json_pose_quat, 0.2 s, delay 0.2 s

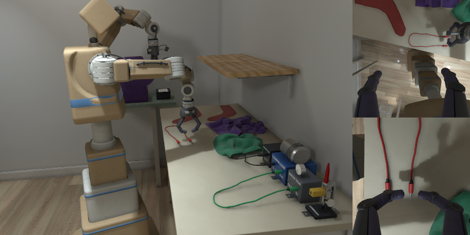R 437 -86 46, -1 -1 -100, 100 -8 -1, 26, tips 0 -22 130, 0 21 131. L 344 162 343, 0 0 -100, 0 -100 0, 126, tips 0 75 146, 0 -74 147. Base. Camera -85 -1358 581, 32 90 -31, 94 -35 -5
{"right": {"position": [0.437, -0.086, 0.046], "rotation": [0.001, -0.734, -0.680, 0.005], "gripper": 0.026, "thumb": [0.000, -0.022, 0.130], "index": [0.000, 0.021, 0.131]}, "left": {"position": [0.344, 0.162, 0.343], "rotation": [0.000, 1.000, 0.000, -0.001], "gripper": 0.126, "thumb": [0.000, 0.075, 0.146], "index": [0.000, -0.074, 0.147]}, "base": [0.000, 0.000, 0.000]}

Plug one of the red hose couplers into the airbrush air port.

{"right": {"position": [0.437, -0.086, 0.038], "rotation": [0.000, -0.733, -0.680, 0.002], "index": [0.000, 0.021, 0.130]}, "left": {"position": [0.344, 0.161, 0.343]}}
